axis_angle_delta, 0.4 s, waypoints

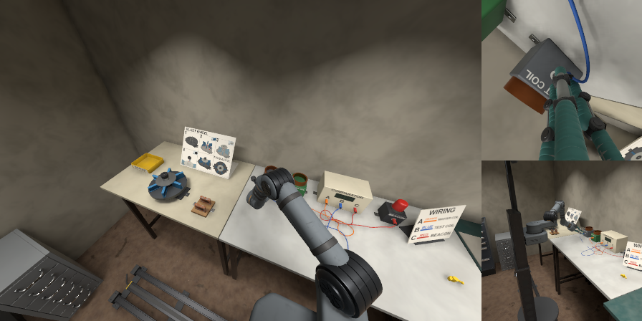R 709 297 60, 82 -2 -58, -58 1 -82, 16. Base. Camera 18 200 842, 71 29 -64, 37 -93 0

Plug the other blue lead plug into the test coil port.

position: 1.8 0.2 0.0; rotation: -1.00 -0.02 -0.02 9.2; gripper: 0.0
base: 0.0 0.0 0.0
